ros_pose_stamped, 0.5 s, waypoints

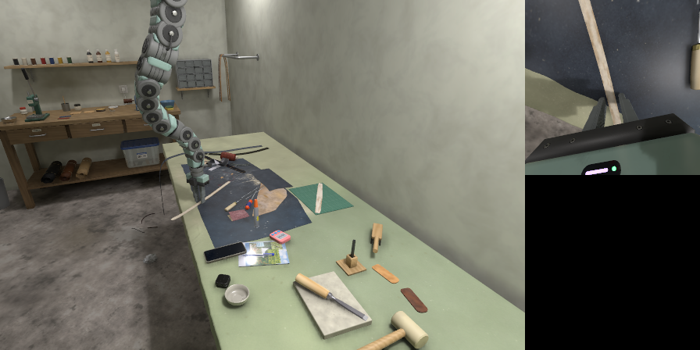R 164 167 20, 0 -1 -100, 64 -76 1, 29. Base. Camera -31 -1255 775, 33 85 -41, 93 -36 -1
pose: {position: {x: 0.1644, y: 0.1667, z: 0.0196}, orientation: {x: 0.939, y: 0.343, z: -0.001, w: 0.003}}
gripper: {position: 0.0286}
base: {forward: 0.0000, left: 0.0000, turn_left: 0.000}

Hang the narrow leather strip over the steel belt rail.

pose: {position: {x: 0.1649, y: 0.1671, z: 0.0143}, orientation: {x: 0.940, y: 0.342, z: 0.001, w: 0.000}}
base: {forward: 0.0000, left: -0.0001, turn_left: 0.000}
